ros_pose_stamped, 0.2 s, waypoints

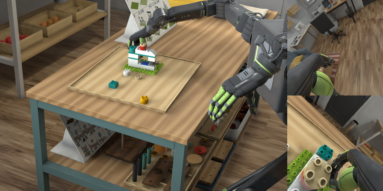R 440 -597 46, -1 1 -100, 86 -51 -1, 26, tips 15 26 124, 24 67 125, 6 66 125, -10 42 56, -22 42 51. L 357 354 294, 0 0 -100, -100 0 0, 96, tips 15 12 123, 21 -106 124, 4 -106 125, -13 -107 122, -28 -104 102. Base. Camera 817 1325 912, -19 -85 -49, -98 19 4
right_pose: {position: {x: 0.4403, y: -0.5970, z: 0.0459}, orientation: {x: -0.868, y: -0.496, z: 0.002, w: 0.006}}
right_gripper: {position: 0.0256}
right_thumb: {thumb_x: 0.0150, thumb_y: 0.0259, thumb_z: 0.1242}
right_index: {index_x: 0.0240, index_y: 0.0665, index_z: 0.1252}
right_middle: {middle_x: 0.0056, middle_y: 0.0664, middle_z: 0.1251}
right_ring: {ring_x: -0.0101, ring_y: 0.0422, ring_z: 0.0561}
right_little: {little_x: -0.0219, little_y: 0.0417, little_z: 0.0509}
left_pose: {position: {x: 0.3568, y: 0.3538, z: 0.2935}, orientation: {x: 0.708, y: -0.706, z: 0.001, w: 0.000}}
left_gripper: {position: 0.0960}
left_thumb: {thumb_x: 0.0150, thumb_y: 0.0120, thumb_z: 0.1231}
left_index: {index_x: 0.0211, index_y: -0.1056, index_z: 0.1242}
left_middle: {middle_x: 0.0040, middle_y: -0.1062, middle_z: 0.1253}
left_ring: {ring_x: -0.0126, ring_y: -0.1069, ring_z: 0.1215}
left_little: {little_x: -0.0282, little_y: -0.1044, little_z: 0.1022}
base: {forward: 0.0000, left: 0.0000, turn_left: 0.000}

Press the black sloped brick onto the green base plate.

right_pose: {position: {x: 0.4410, y: -0.5964, z: 0.0450}, orientation: {x: -0.866, y: -0.500, z: -0.007, w: 0.006}}
right_gripper: {position: 0.0110}
right_thumb: {thumb_x: 0.0181, thumb_y: 0.0559, thumb_z: 0.1133}
right_index: {index_x: 0.0216, index_y: 0.0526, index_z: 0.1212}
right_middle: {middle_x: 0.0056, middle_y: 0.0522, middle_z: 0.1193}
right_ring: {ring_x: -0.0102, ring_y: 0.0424, ring_z: 0.0560}
right_little: {little_x: -0.0211, little_y: 0.0408, little_z: 0.0515}
left_pose: {position: {x: 0.3567, y: 0.3536, z: 0.2936}, orientation: {x: 0.708, y: -0.706, z: 0.001, w: 0.000}}
